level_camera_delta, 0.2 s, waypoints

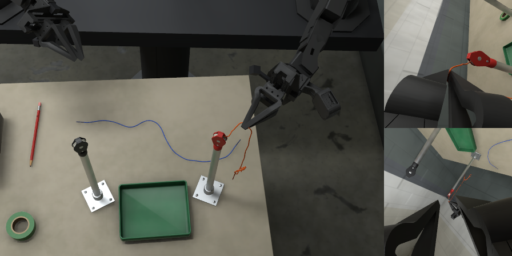R -196 892 608, 69 22 -69, 34 74 58, 26. L 139 836 428, -62 14 -77, 3 99 16, 2. Camera 1178, 4 89 45, 100 -4 0

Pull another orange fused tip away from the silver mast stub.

R521514493508500497500 L496502504500501499499
